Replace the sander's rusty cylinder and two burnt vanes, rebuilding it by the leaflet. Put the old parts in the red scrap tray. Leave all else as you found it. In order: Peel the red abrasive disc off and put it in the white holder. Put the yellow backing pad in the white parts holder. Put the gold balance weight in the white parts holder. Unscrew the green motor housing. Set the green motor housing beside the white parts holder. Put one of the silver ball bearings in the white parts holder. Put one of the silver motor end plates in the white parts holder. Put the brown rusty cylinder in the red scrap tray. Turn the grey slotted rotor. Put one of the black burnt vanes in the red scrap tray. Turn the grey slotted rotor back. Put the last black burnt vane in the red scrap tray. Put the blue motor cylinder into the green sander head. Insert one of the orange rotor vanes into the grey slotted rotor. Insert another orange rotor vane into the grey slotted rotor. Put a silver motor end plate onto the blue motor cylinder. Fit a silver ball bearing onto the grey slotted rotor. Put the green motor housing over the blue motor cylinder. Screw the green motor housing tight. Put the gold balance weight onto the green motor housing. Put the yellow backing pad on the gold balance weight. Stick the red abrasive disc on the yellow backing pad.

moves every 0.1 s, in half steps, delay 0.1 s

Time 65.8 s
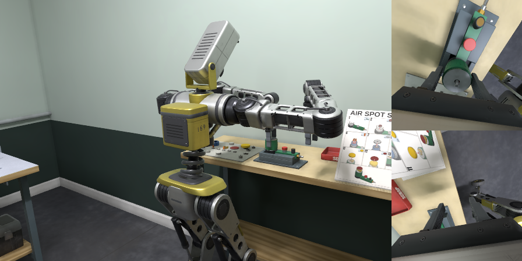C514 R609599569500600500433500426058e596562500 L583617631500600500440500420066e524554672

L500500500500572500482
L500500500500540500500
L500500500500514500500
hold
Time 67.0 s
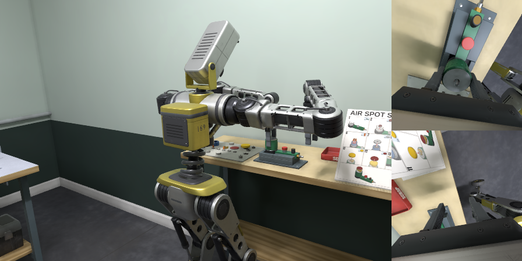C514 R609599569500600500433500426058e596562500 L583617631500600500452500412057e524555672

L502500501500396500500e498488499
L502500501500396500500
L502500501500396500500
L502500501500396500500
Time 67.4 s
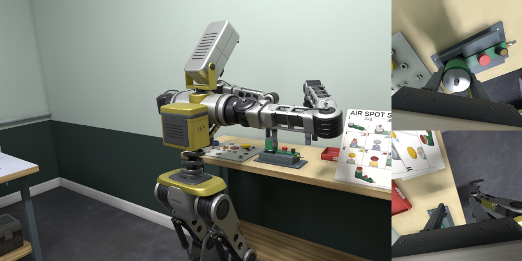C514 R609599569500600500433500426058e596563500 L583617631500600500530500404057e524553671

L502500501500396500500e500486497
L502500501500396500500
L502500501500396500500
L502500501500396500500
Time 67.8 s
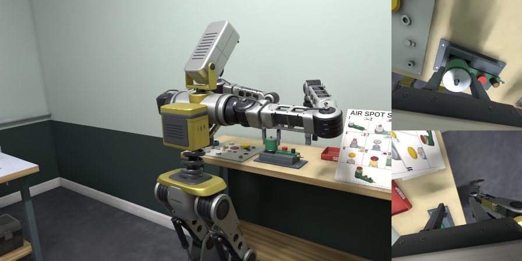C514 R609599569500600500433500426058e596562500 L583617631500600500589500454057e524551671

L500500503501396498500e500486497
L499500502501400498500
L500500500500412500500
L500498500500430500500
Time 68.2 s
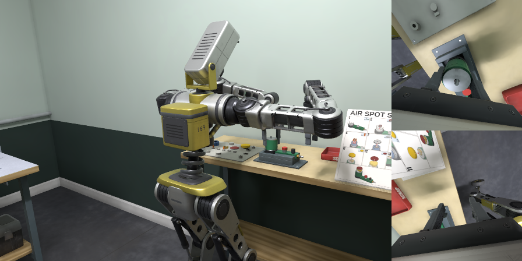C514 R609599569500600500433500426058e596563500 L583617631500600500596500530057e524549670

L500492500500460500500
L499486502
L499488502
L500496500
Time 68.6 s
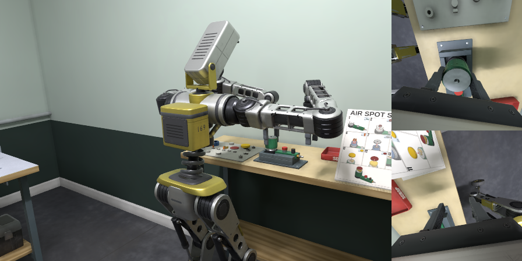C514 R609599569500600500433500426058e596563500 L583615631500600500585500553057e524547670

hold
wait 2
L500482500e500486497
L500462500e499474494
L500448500
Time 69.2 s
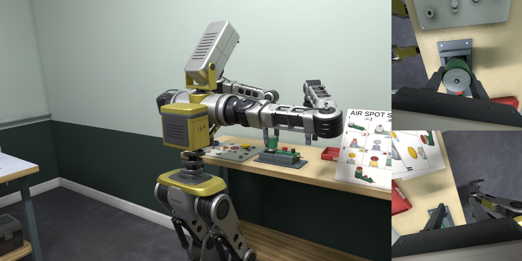C514 R609599569500600500433500426058e596562500 L583614631500600500585500552057e524546670

L500440500
L500436500
L499438502502502501500
L491452505502518501500
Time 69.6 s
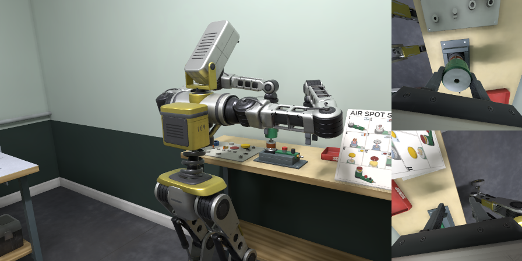C514 R609599569500600500433500426058e596562500 L583601631500600500585500552057e522540670

L481468510500538500500
L469492519500562500500e478498531
L461512525500580500500e473508540
L457522527499588502500e469518544
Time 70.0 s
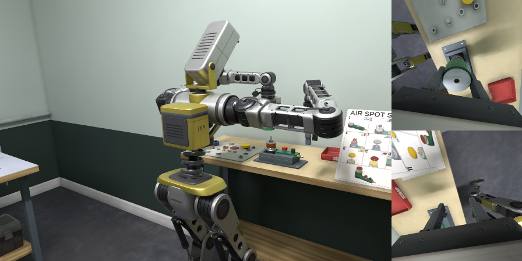C514 R609599569500600500433500426058e596562500 L579594634500600500597500526057e519537673

L456522526499590502500e468520543
L456522526500592500500e467520540
L455522528500592500500e466522539
L456522529502592501500e464522538
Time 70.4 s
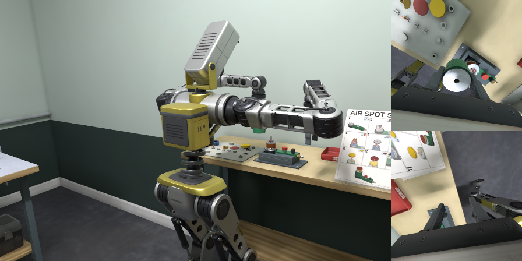C514 R609599569500600500433500426058e596562500 L569599640500600500591499458057e511541683

L456522529502592501500e464522535
L455522528500592500500e464524532
L455522528500594500500e459520531
L455522528502594501500
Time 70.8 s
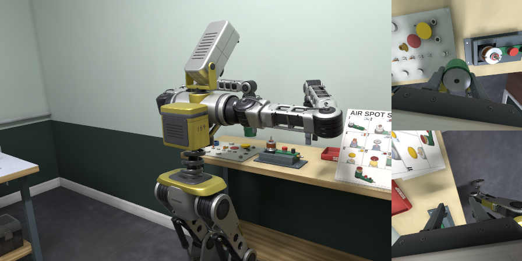C514 R609599569500600500433500426058e596562500 L559604646501600500541500409057e503546691

L456522526502592501500
L457522527499592502500
L457524527499588502500
L465540521500570500500e467520515
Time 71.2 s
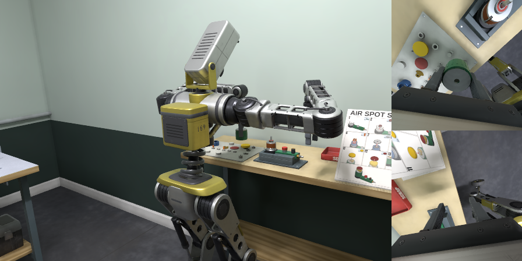C514 R609599569500600500433500426058e596562500 L549609652500600500471500404057e493551697

L476556514502550501500
L489570507502526501500
L496574502
L500560500
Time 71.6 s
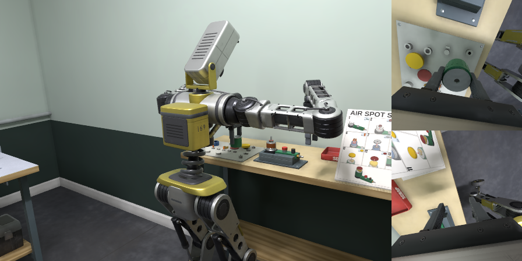C514 R609599569500600500433500426058e596562500 L544621655500600500436500423057e488558700

L500540500
L500520500
L500506500498500499515
hold
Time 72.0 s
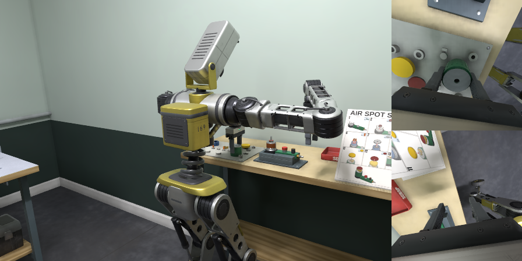C514 R609599569500600500433500426058e596562500 L544631655500600500436500423057e488563700

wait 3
L500500500
hold
hold
L500482500
L501460498
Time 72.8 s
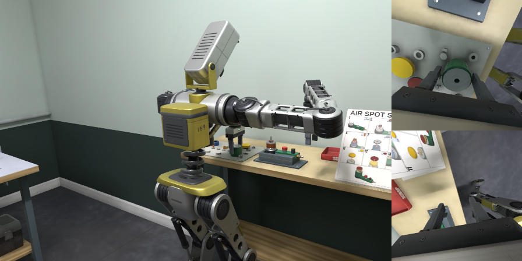C514 R609599569500600500433500426058e596562500 L544631655500600500436500423072e488563700

L507438495
L519426490e516454493
L548434472
L577450452
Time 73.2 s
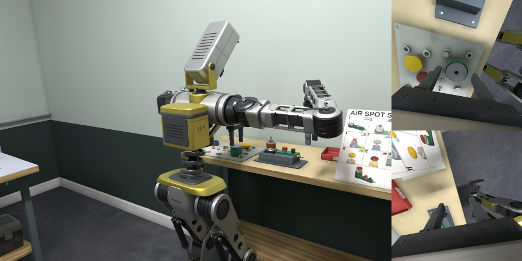C514 R609599569500600500433500426058e596563500 L546618654500600499436500423072e489556699

L591460442
L593462442500502500462
L592462443
L591466445501500498500
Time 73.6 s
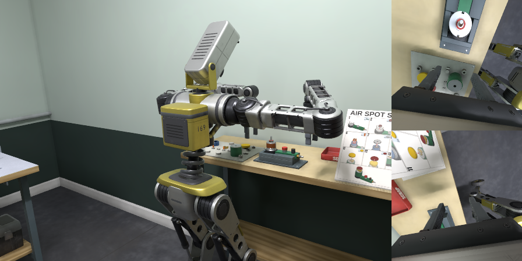C514 R609599569500600500433500426058e596563500 L565608643499600499436499423060e508552688

L579484451e562488430
L563506461
L536524481
L512532494
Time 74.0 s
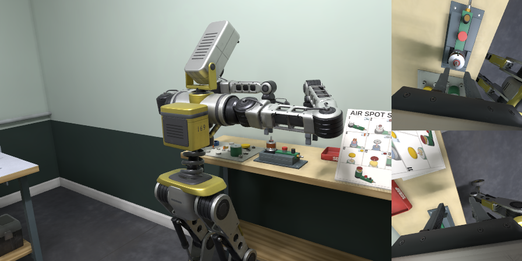C514 R609599569500600500433500426058e596562500 L582604632499600500436499423034e523550673

L502520501
L499506502
hold
hold
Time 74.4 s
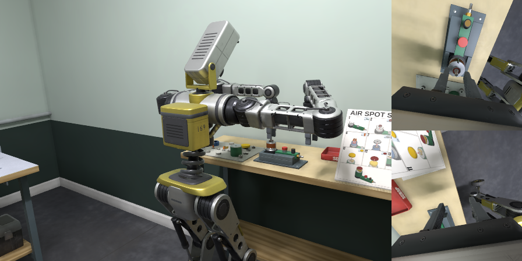C514 R609599569500600500433500426058e596562500 L583608631500600500436500423034e524552672

hold
L499510502
L497520503
L497522503
L498518499
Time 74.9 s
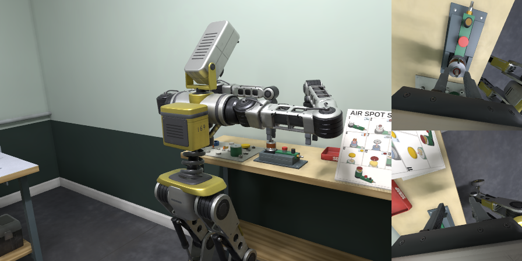C514 R609599569500600500433500426058e596562500 L583611632500600500436500423034e524554672

L498510499
hold
hold
L500500500500500500478
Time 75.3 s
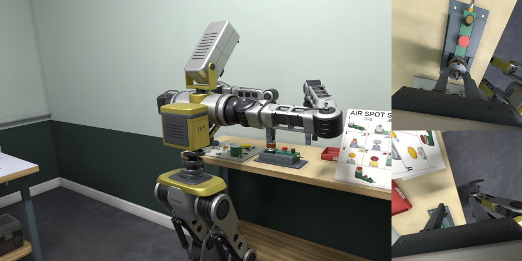C514 R609599569500600500433500426058e596562500 L583613632500600500436500423034e524555673

hold
hold
hold
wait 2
L500482500
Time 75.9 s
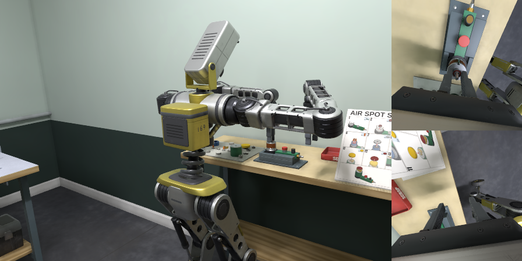C514 R609599569500600500433500426058e596562500 L583613632500600500436500423021e523555673

L500464500
L500450500
L500446503e497468497
L497452516e489470507
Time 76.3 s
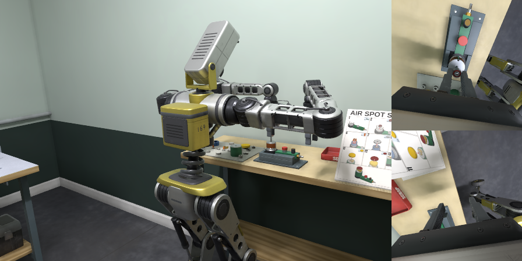C514 R609599569500600500433500426058e596562500 L583605632500600500436500423021e523552672

L492468532
L485500557
L479532580
L476548594
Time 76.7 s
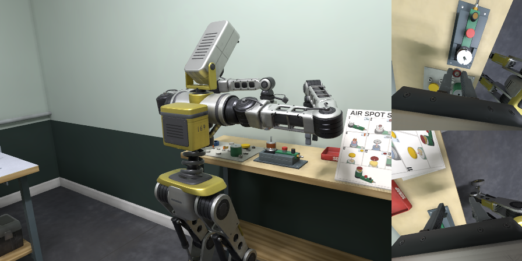C514 R609599569500600500433500426058e596562500 L580601641500600500436500423021e519548677

L476550596
L476550596e455520543
L478552590
L483558566
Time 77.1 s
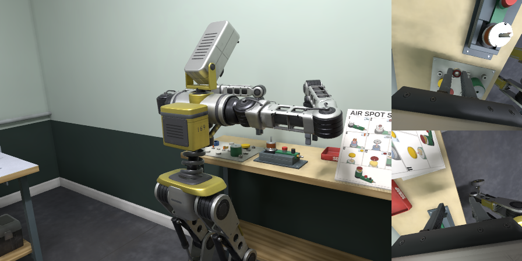C514 R609599569500600500433500426058e596563500 L575612663500600500436500423021e509554688

L490568538
L497574516
L499574504
L500558500
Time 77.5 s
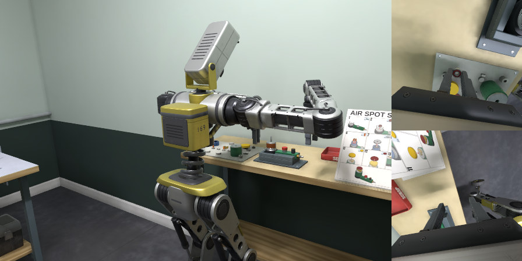C514 R609599569500600500433500426058e596563500 L573628670500600500436500423021e504562691

L500538500
L501518498
L500504500500500500513
hold
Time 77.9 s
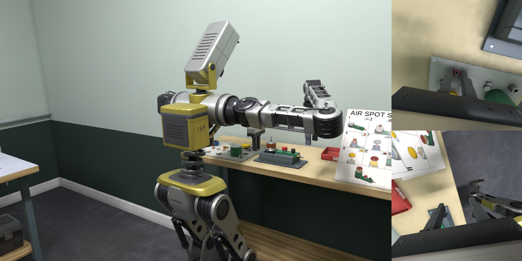C514 R609599569500600500433500426058e596563500 L573635670500600500436500423021e505567691

hold
hold
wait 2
L500480500e499484502
L500458500e500468503
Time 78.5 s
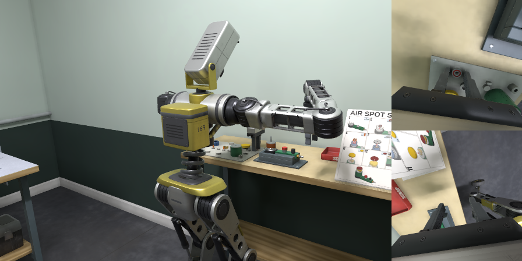C514 R609599569500600500433500426058e596563500 L573635670500600500436500423034e505567691

L501430498e500462503
L502414491e499462502
L510414459e514460489
L519430425e537462471
